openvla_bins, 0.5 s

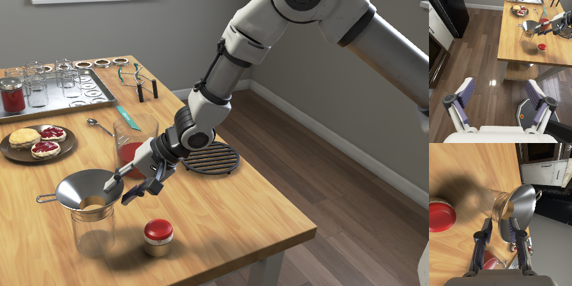R -195 99 843, -73 59 35, -69 -59 -42, 34. L -163 188 326, -47 19 86, 83 -23 50, 96. Camera 1596, 8 -85 -51

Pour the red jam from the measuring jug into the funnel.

149 109 127 108 139 142 90 128 128 128 128 128 128 255
